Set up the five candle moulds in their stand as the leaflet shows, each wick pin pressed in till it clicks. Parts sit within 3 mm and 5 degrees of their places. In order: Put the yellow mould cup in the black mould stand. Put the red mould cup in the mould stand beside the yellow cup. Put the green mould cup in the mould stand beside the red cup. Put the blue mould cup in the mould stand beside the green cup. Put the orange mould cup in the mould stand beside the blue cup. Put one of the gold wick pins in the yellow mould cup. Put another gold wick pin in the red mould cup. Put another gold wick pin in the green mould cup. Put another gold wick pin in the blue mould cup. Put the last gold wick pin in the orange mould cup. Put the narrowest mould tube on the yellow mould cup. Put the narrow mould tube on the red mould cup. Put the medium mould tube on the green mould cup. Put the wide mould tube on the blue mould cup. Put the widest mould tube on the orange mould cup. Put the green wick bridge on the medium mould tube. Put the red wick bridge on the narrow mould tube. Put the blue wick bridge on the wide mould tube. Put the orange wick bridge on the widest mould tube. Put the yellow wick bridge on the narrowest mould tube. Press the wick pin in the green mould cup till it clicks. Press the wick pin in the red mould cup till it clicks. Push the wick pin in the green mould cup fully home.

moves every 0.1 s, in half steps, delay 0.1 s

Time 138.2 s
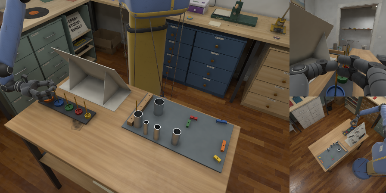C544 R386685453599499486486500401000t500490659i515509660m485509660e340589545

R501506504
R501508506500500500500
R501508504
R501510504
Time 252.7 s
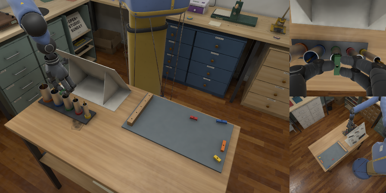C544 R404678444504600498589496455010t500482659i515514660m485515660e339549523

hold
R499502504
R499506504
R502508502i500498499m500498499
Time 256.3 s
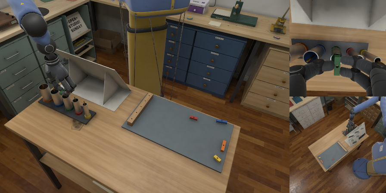C544 R404679444504600499589496455010t500482659i515514659m485515660e339549523

Ri500497499m500497499
R501500504
R501502504
R499504504
R499504504t500503499
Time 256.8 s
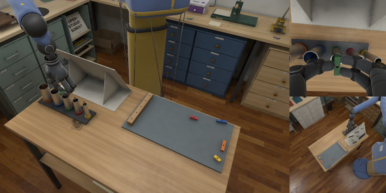C544 R404679444504600499589496455010t500482659i515515660m485515660e339549523

hold
R502498502
R502496502498502500500
hold
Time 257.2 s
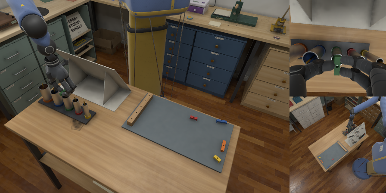C544 R404680444504600499589496455010t500482659i515515660m485515660e340549523

R501496504500500500500
R504498503
hold
hold
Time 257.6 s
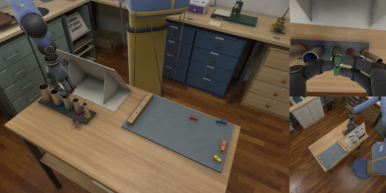C544 R404680444504600498589496455010t500482659i515515660m485515660e339549523

R502500502
R502502502
R502504502t500503498m500498499
R502504502
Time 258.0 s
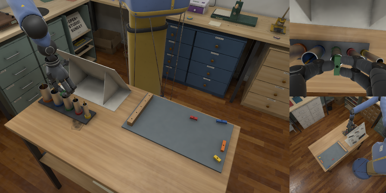C544 R404681444504600498589496455010t500482659i515515660m485515660e340549522

hold
Rt500504499m500496499
Ri500496498m500496498
Rt500505498
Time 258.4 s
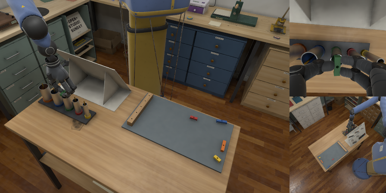C544 R404681444504600498589496455010t500482658i515515660m485515660e340549522

hold
R501490504
R501482504
R504484503
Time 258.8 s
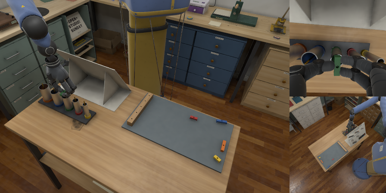C544 R404681444504600498589496455010t500482658i515514659m485515660e340549523

hold
hold
hold
R493492489
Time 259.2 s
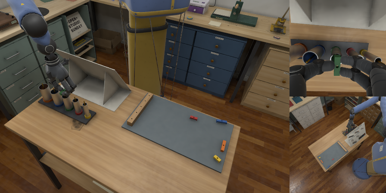C544 R404679444504600498589496455010t500482658i515514659m485515660e339549523

R487490476t500504499
R484492470
R486494470
R492496483t500504498m500497499
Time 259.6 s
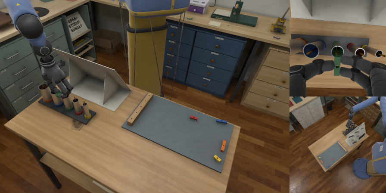C544 R401678438504600498589496455010t500482659i515514659m485515660e340549521

Ri500497499
R502496502
hold
R503496505
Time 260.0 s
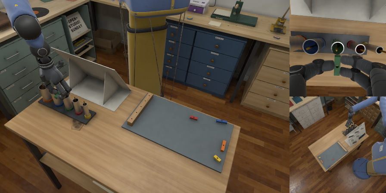C544 R400678437504600498589496455010t500482659i515515660m485515660e340549520

R509498519t500503498
R515498534
R517500539
R512500530500502500500t500504498
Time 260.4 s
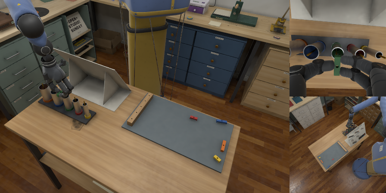C544 R402679441504600498589496455010t500482659i515514660m485515660e340549522

R508504517
R503506508
hold
R502498502
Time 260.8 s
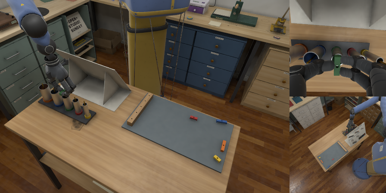C544 R403680444504600498589496454010t500482658i515514660m485515660e339549523

hold
hold
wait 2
R500498502
R500500502
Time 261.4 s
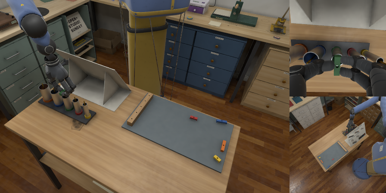C544 R403680444504600498589496454010t500482658i515514660m485515660e339549523

R500502502
R501502504
R501502504
R502504502
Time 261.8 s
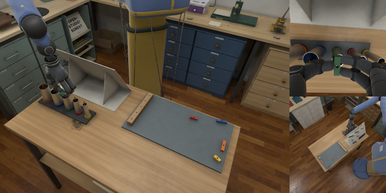C544 R403681444504600498589496454010t500482658i515514660m485515660e339549523

hold
hold
hold
R504506503
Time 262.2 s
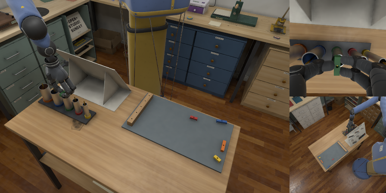C544 R403682444504600498589496454010t500482658i515514660m485515660e339549523

R504516503
R504516503
R504508503
R504502503
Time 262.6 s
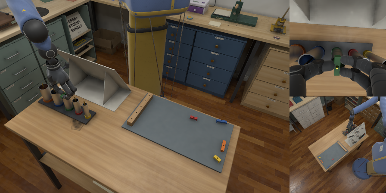C544 R403685444504600498589496454010t500482658i515514660m485515660e340549521

hold
hold
Rt500502499i500498499m500498499
Rt500499500i500499500m500499500
Rt500498500i500502500m500502500
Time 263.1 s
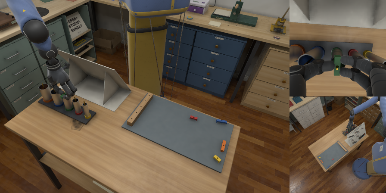C544 R403686444504600498589496454010t500482658i515515660m485515660e340549521

Rt500497500i500503500m500503500
Ri500503500m500503500
hold
Rt500498501
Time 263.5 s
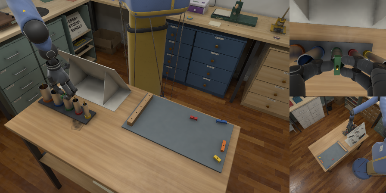C544 R404686444504600498589496454015t500480658i515517660m485517660e340549521

Rm500501500
Rt500498501
hold
hold
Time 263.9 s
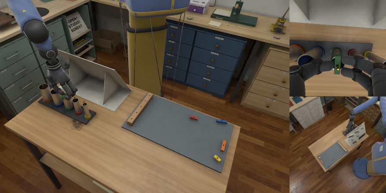C544 R404686444504600498589496454017t500479658i515518660m485518660e340549521

R502496502
R502486502
R501470504i500501500m500501500
R508450503t500501500
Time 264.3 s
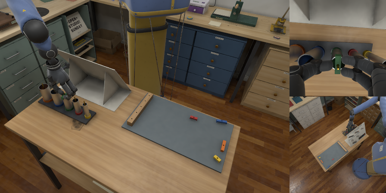C544 R404685444504600498589496454018t500478658i515518660m485518660e340549521

R516436498500498500500i500502500
R538438489500494500500i500501500
R570454477500488502500
R591474468502482502500
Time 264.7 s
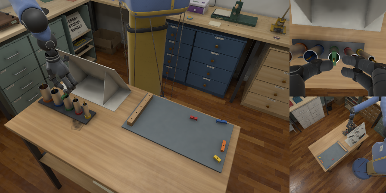C544 R408673443504600498590495456018t500479658i515519660m485519660e340548522

R600490465502478502500
R599498467500476500500
R599502469500476500500e547502412
R597504471500474500500
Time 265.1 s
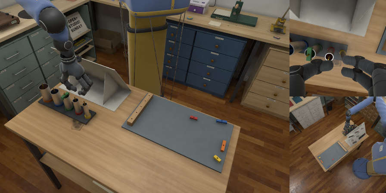C544 R428670435504600499596496471018t500479658i515519660m485519660e348550503

R599502469498472500500
R599506471498472500500
R599506469500470502500
R599506471500468502500
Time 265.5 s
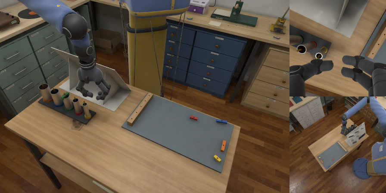C544 R450672428503600499600496492018t500479658i515519660m485519660e361551483

R602506476498468500500e569508427
R599508482498468500500e572508431
R601508484498466500500e578510432
R603510488498466500500e582510435
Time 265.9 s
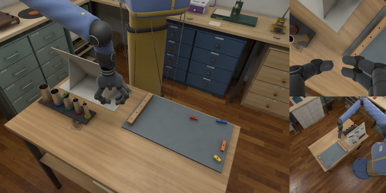C544 R472674422503600500599497517018t500479658i515519660m485519660e378553465

R602512492500466500500
R603514498500466500500
R603516502498466502500
R602516506498466502500e588516452
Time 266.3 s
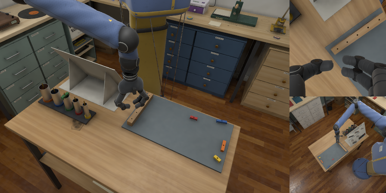C544 R495678419502600501591498542018t500479658i515519660m485519660e397556451

R602516508498466500500e589512456
R601518514498468500500e586514462
R600520518498468500500e592518464
R602520518500470500500e591520468
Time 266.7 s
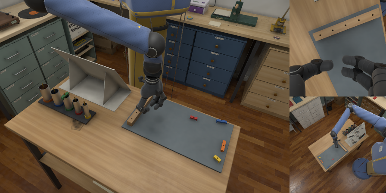C544 R518683421501600500577499564018t500479658i515519660m485519660e418559440

R600520518500472500500e593520473
R600520520498472500500e592518476
R598520522498474500500e594518481
R598522522498474500500
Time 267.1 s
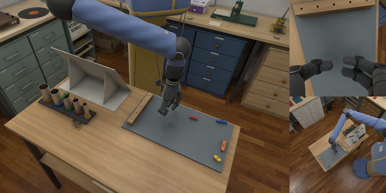C544 R540688424501600501560499580018t500479658i515519660m485519660e440562433

R600522520498476500500
R598520520498480500500
R594518519498484500500
R576520517500488500500e579512499
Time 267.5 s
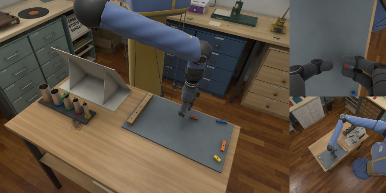C544 R562693428500600500544500590018t500479658i515519660m485519660e462567431

R549524513500492500500e552512501
R525518508e524516503
Re504512503
R502498502
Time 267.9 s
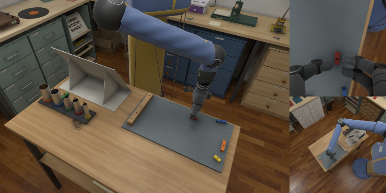C544 R574698431499600501538500592018t500479658i515519660m485519660e475570431

hold
hold
Rt500496500i500504500m500504500
hold
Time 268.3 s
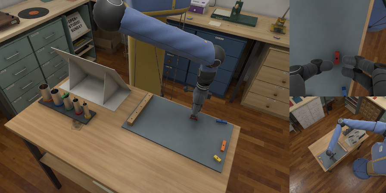C544 R574699431500600500538500592018t500479658i515519660m485519660e475570431

R500496502
Rm500502500
Ri500501500
hold
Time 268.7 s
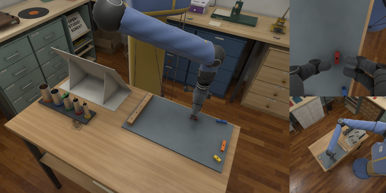C544 R574698431500600500538500592026t500475658i515523660m485523660e475570431

R502508502
R500524502
R500536500
R500538500
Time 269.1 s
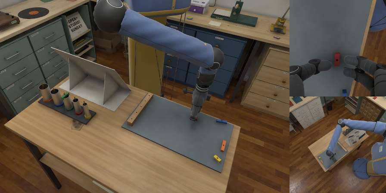C544 R574702430500600500538500592027t500475658i515524660m485524660e475572431

R500534502
R501526504
R502516502
hold
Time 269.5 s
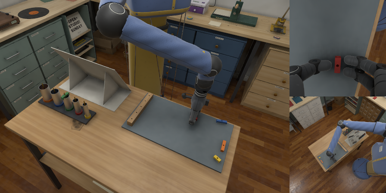C544 R574710430500600501538500592027t500475658i515524660m485524660e476577432

hold
hold
Rt500505500i500495500m500495500
hold
Rt500505500i500495500m500495500
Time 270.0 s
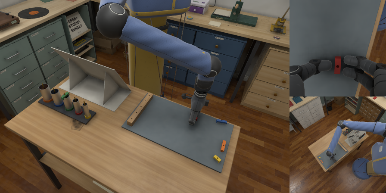C544 R574710430500600500538500592023t500477658i515522660m485522660e476577432

Rt500503500i500495500m500495500
Rt500503500i500495500m500495500
hold
Rt500503500
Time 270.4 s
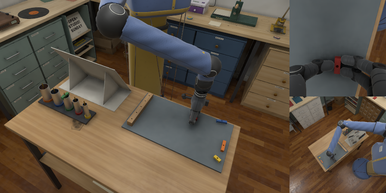C544 R574710430500600500538500592013t500481658i515516660m485516660e476577432

Rt500503498i500497498m500497498
Rt500508495i500493496m500493496
Rt500509494i500492495m500492495
Rt500506496i500493497m500493497
Rt500506497
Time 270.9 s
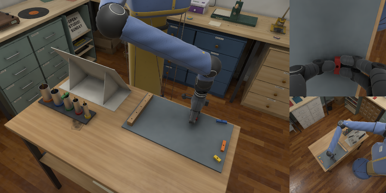C544 R574710430500600500538500592009t500483657i515514659m485514659e476577432

R501486504t500506498
R499466504t500506498i500494498m500494498
R496442501t500505498i500495498m500495498
R490422503500502500500t500504498e477456491
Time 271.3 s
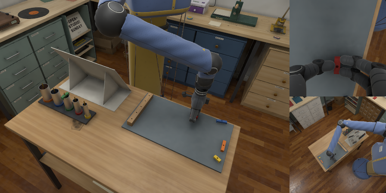C544 R574705430500600500538500592009t500482658i515514660m485514660e475575432

R475412503500508500500i500496498m500496498e461448491
R455410502500516500500t500503499e447448493
R435420501502520500500i500497499m500497499e434436495
R417434501502522502500e428430498
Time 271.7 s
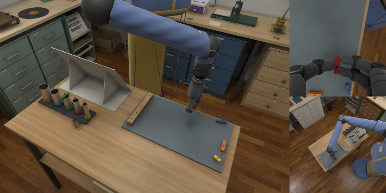C544 R566687430501600499546500589010t500482658i515514660m485514660e466564430

R407450501502526502500e417448505
R401466502502528500500t500503499e403476513
R397476502502528500500e394488520
R395480502502530502500t500502499i500498499m500498499
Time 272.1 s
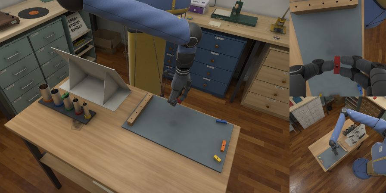C544 R545677430501600500563500578010t500482658i515514660m485514660e446553431

R395484502502532502500
R395484502500534500500
R396484504500536500500e400492539
R396484504502536502500e403486541
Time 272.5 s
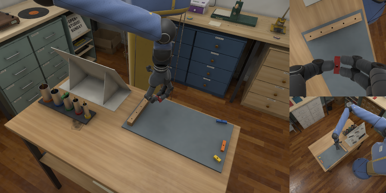C544 R521674430501600499580500559011t500481658i515514660m485514660e422551438

R397484502502536502500
R397484502500536500500
R395482502500536500500
R395482502502536502500e409490560
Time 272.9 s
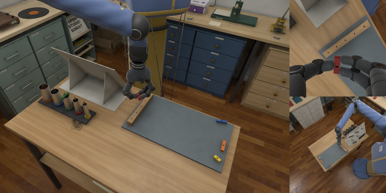C544 R497671430501600499594499534011t500481658i515514660m485514660e400549449

R397484502502536502500e417490561
R397484502500536502500e416494567
R397484502500534500500e417494571
R397484502500534500500
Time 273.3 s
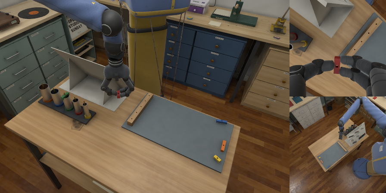C544 R473667430500600500600500507011t500481658i515514660m485514660e380547463

R397482502500534500500
R396484504502532502500
R397484502502530502500
R397484502500528502500e443496575
